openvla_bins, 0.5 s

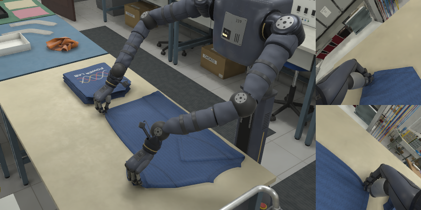R -270 32 1748, 0 84 54, -83 30 -47, 0, tips 14 39 125, 21 52 126, 5 51 127, -12 47 121, -28 49 109. L -86 284 1345, 0 84 54, 83 -30 47, 0, tips 14 -48 124, 22 -51 126, 4 -47 126, -13 -48 121, -28 -49 109. Base. Camera 1783, 0 -84 -54

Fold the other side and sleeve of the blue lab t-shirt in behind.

133 112 122 126 125 133 0 128 128 128 128 128 128 128 128 128 128 128 128 128 128 128 150 85 118 126 127 130 0 128 128 128 128 128 128 128 128 128 128 128 128 128 128 128 128 128 128
